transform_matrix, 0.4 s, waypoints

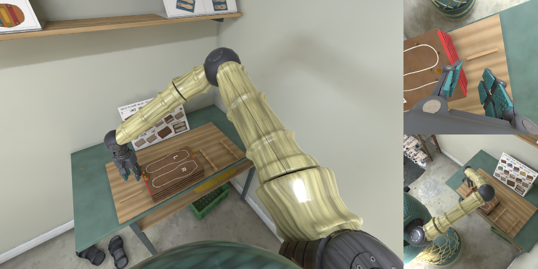R 689 67 155, -1 0 -100, 48 88 0, 46. Base. Camera 125 -35 844, 67 -32 -67, -43 -90 0
matrix: -0.879 0.478 -0.007 0.689 0.478 0.879 0.001 0.067 0.006 -0.002 -1.000 0.155; gripper: 0.046
base: 0.000 0.000 0.000

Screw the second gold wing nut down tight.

matrix: -0.879 0.476 -0.002 0.731 0.476 0.879 0.007 0.024 0.005 0.005 -1.000 0.154
base: 0.000 0.000 0.001
